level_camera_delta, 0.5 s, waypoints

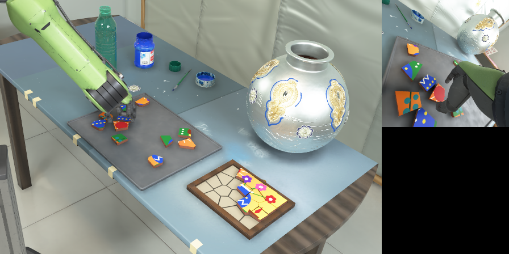R -159 892 1274, 5 99 -10, 99 -4 11, 38, tips 15 11 124, 15 83 125, 7 44 74, -10 40 66. Base. Camera 932, 5 58 81, 100 -8 0

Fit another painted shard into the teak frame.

R500519501500501503473t501518498i502482498m500500497r500500497 B500500500
